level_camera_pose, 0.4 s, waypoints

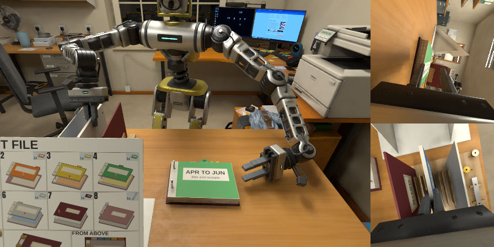R -316 374 570, 1 93 -36, -100 0 -3, 8. L 195 469 437, -94 15 -30, -15 -99 0, 38. Base. Camera 1327, 0 55 84, 100 -1 0
R421594392501593464400500497008 L549617359406515470485401500038 B500500500

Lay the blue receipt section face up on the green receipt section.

R421569392501593464400500497000 L549612360406514470485401500034
